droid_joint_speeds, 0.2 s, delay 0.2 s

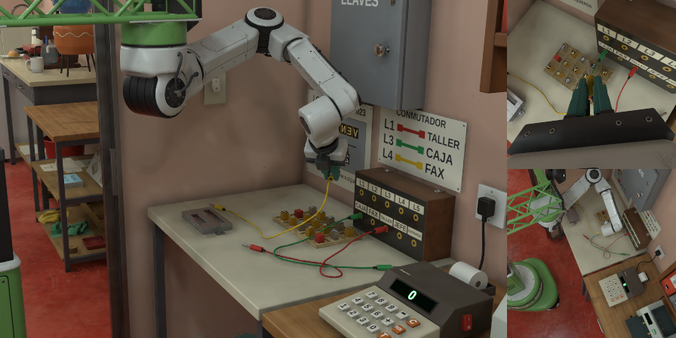R joints -20 109 110 120 -67 -93 43, 753 -104 195, 53 38 -75, 58 -81 0, 12. Torso joints 425. Base. Camera -307 -1335 664, 54 80 -27, 83 -56 0

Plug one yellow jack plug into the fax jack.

[-0.02, -0.08, 0.13, -0.03, 0.40, 0.42, 0.39, 1.00, -0.001, 0.000, 0.000, 0.00]
